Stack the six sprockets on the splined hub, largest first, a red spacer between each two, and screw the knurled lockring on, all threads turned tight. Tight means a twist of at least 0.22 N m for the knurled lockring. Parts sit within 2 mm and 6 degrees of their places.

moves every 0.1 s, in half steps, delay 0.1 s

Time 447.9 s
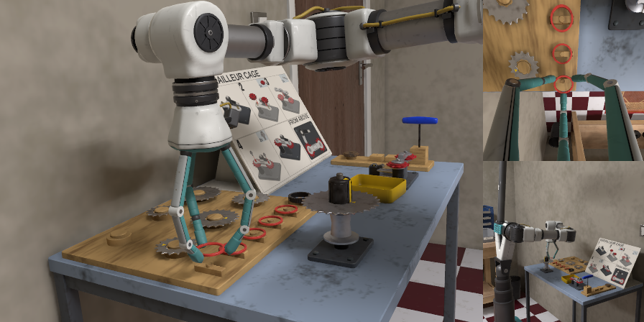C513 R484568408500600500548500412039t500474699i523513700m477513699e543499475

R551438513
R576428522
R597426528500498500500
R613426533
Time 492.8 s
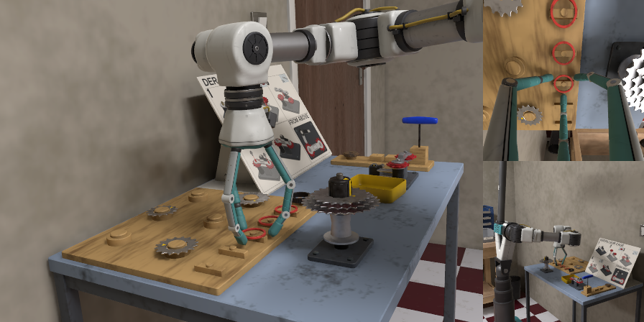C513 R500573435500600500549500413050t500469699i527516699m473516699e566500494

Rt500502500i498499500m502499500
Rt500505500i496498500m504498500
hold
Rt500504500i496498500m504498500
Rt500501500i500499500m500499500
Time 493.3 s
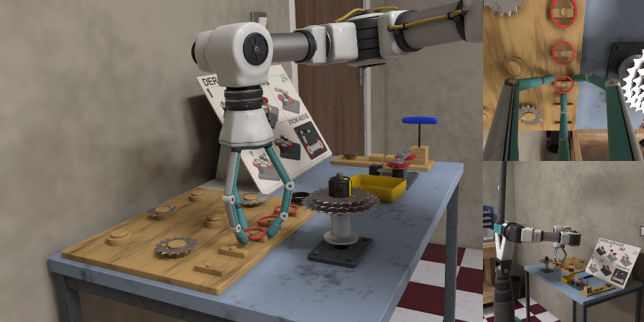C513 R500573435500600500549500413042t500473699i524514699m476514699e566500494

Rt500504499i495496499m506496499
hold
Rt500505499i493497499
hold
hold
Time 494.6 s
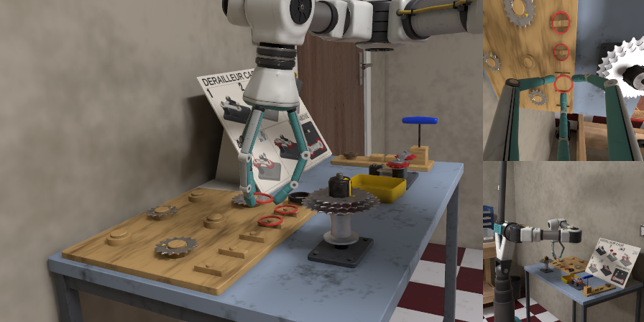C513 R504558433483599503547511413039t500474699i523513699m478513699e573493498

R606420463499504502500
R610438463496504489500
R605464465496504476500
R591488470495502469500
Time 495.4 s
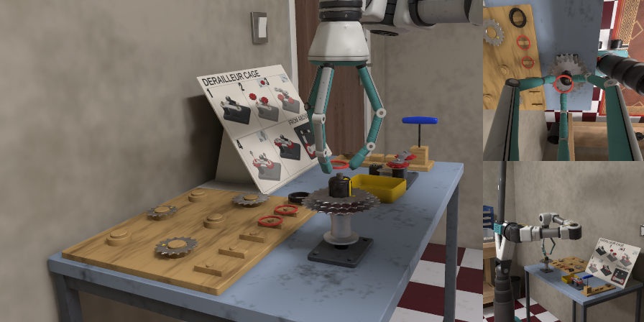C513 R533545425496600501545503411039t500474699i523513699m478513699e578485500

R504524495
hold
hold
R500502496
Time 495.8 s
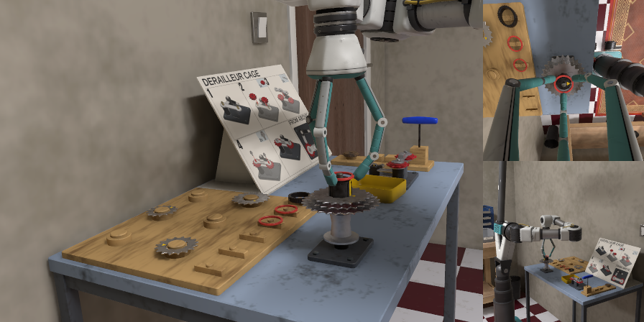C513 R534549424500600500545499411039t500474699i523513699m478513699e578488500

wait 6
R502502496502502501500
R502504496
R502508496
R502508496
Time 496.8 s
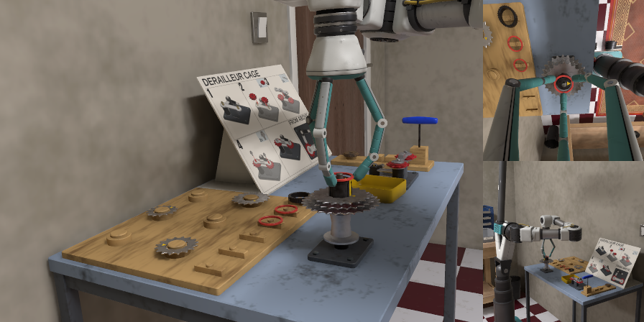C513 R534549424500600500545500411039t500474699i523513699m478513699e577488500

R502510496
R502508496
R502508496
R500506496
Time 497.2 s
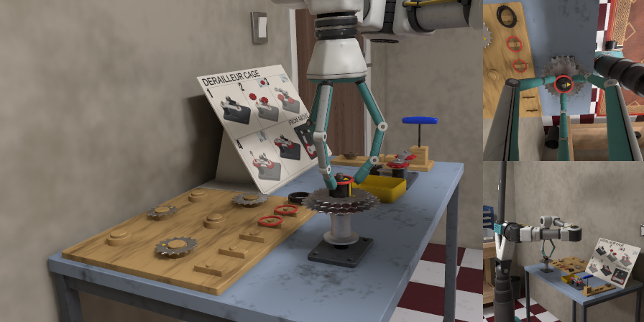C513 R534550425500600500544500410039t500474699i523513699m478513699e577489500

R500506496
hold
R502504496
hold
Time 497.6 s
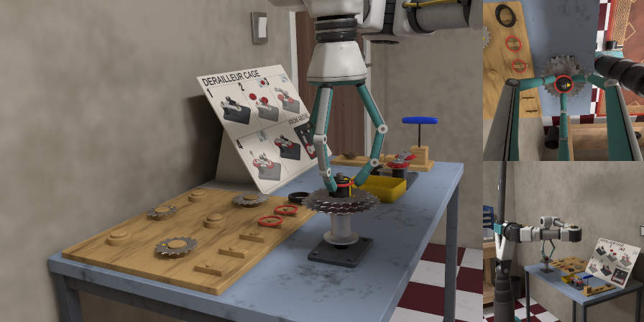C513 R534551424500600500544500410039t500474699i523513699m478513699e577489500

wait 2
R500504496
R500506496
R500510496
R502512496
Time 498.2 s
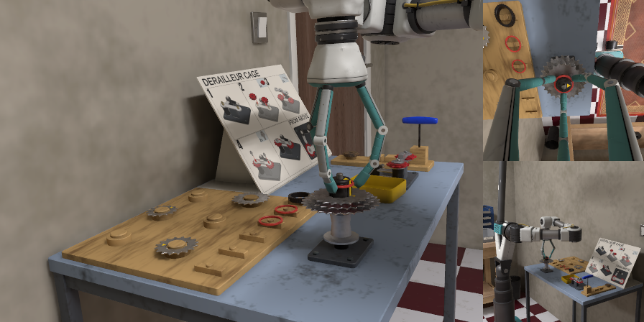C513 R534552424500600500544500410039t500474699i523513699m478513699e577490500

R502514496
R502512496t500503499i495498499m504499499
Rt500501500i498499500m501499500
Rt500499500i501500500m499500500
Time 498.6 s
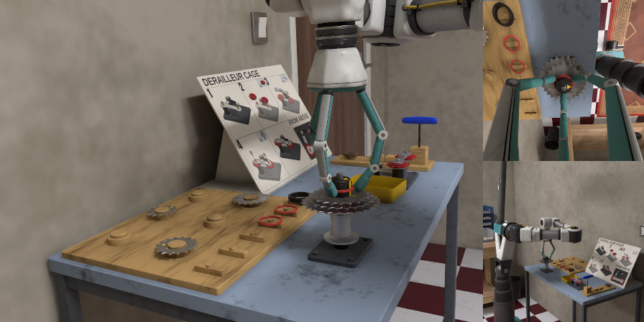C513 R534553424500600500544500410039t500474699i523513699m478513699e577491500

Rt500498500i501500500m499500500
Rt500498500i502501500m499501500
Rt500498500i502501500m498501500
Rt500498500i502501500
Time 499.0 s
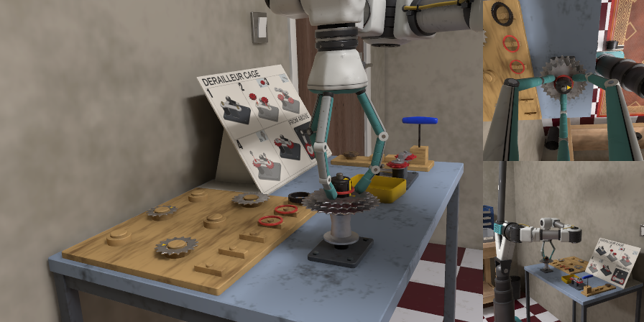C513 R534554424500600500544500410043t500472699i525514700m476514699e578491500

Rt500498500m498501500
Rt500498500
Rm499501500
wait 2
R500488496500506500500t500495500i505503500m495503500
R501472498500516500500t500489500i510506500m490506500
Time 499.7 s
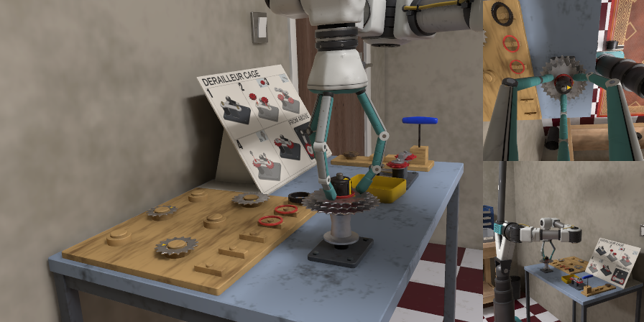C513 R534554424500600500544500410048t500469699i526515700m474515699e578491500

R499450502503524508500t500485500i514508500m486508500
R495438511507530519500e523458507
R483434532510530527500t500494500e545456517
R469442556511530534500
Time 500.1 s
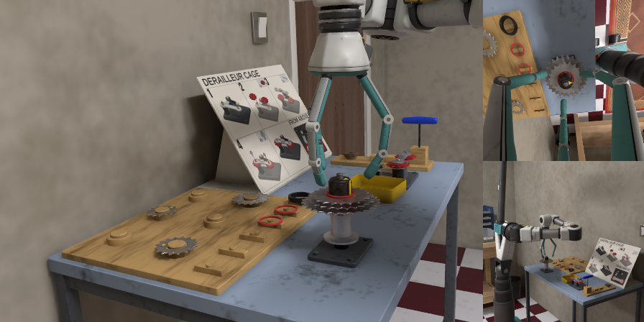C513 R533548425497600501535503406078t500455699i539522700m461523699e578487500

R456458583512528536500
R447474599511528538500
R441490607508528539500
R439504611507528537500
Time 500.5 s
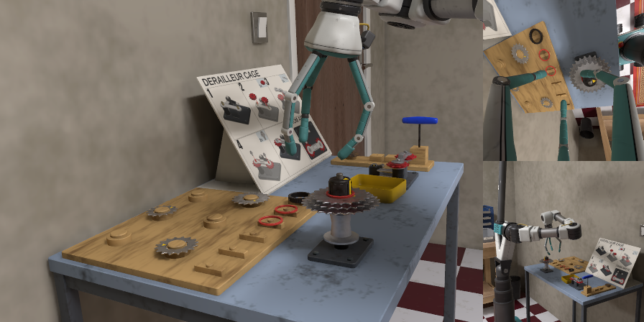C513 R526540437479597509518513402081t500453699i541523700m459524699e589482504

R436516613502532529500
R434526613495534520500e567532512
R433538610488536507500e539530505
R434548608484536497500e513528501
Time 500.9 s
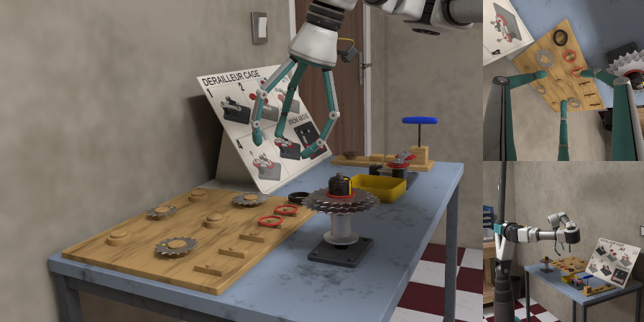C513 R513541458464592515496514401081t500453699i541523700m459524699e602486507

R436562603483534485500
R438572595480532477500
R446582576480528471500
R457584559480528468500
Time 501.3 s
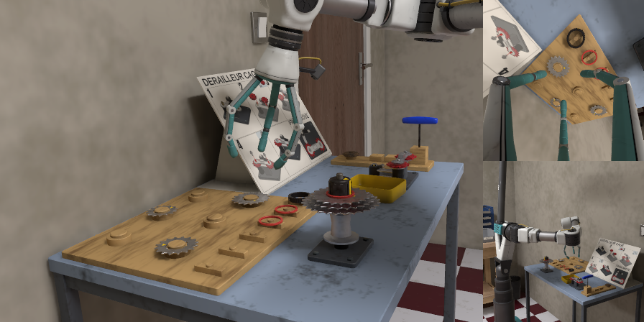C513 R504551474475596510479505402081t500453699i541523700m459524699e602490507

R471580537482528467500
R481570522484528468500
R489554510488526474500
R494538504491520481500
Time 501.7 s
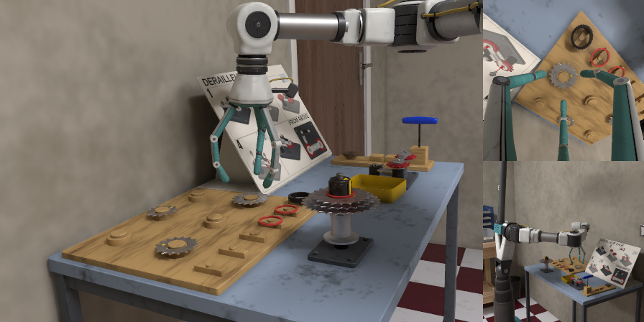C513 R500564480494600503465500406081t500453699i541523700m459524699e592495505

R498522499496514489500
hold
hold
hold
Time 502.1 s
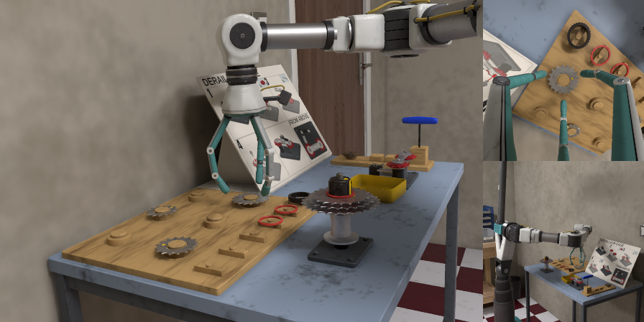C513 R500567481500600500458500409081t500453699i541523700m459524699e587497503

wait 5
R502508496
R504516497
R504526497
R504528497
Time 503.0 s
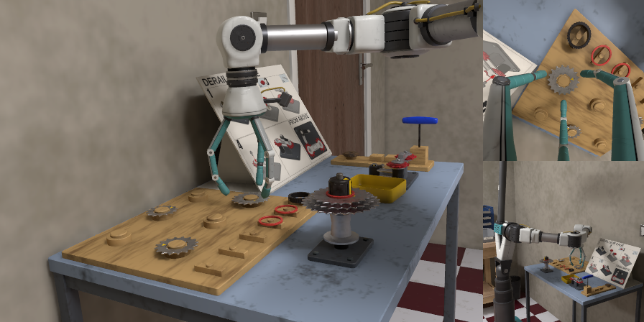C513 R500569481500600500457500409081t500453699i541523700m459524699e587497503

R502526496
R502518496
hold
hold
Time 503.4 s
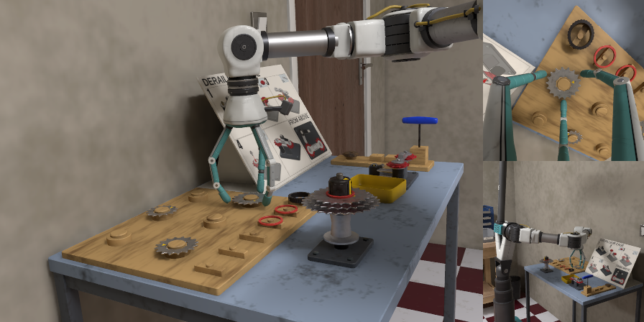C513 R500573481500600500457500409081t500453699i541523700m459524699e587499503

hold
Rt500505500i496498500m504497500
hold
Rt500505500i496498500m504497500
Rt500501500m502499500
